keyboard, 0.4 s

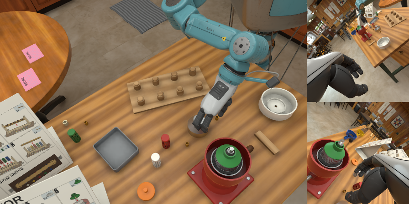R 109 598 340, 0 100 0, -78 0 -62, 54, tips 15 13 124, 24 81 125, 6 81 125. L 807 451 535, 0 100 0, 77 0 64, 28, tips 15 -26 124, 24 -68 125, 6 -68 125. Base. Camera 788, -8 82 57, 100 10 0

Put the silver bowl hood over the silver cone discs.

R> a16 f55 w56 e6
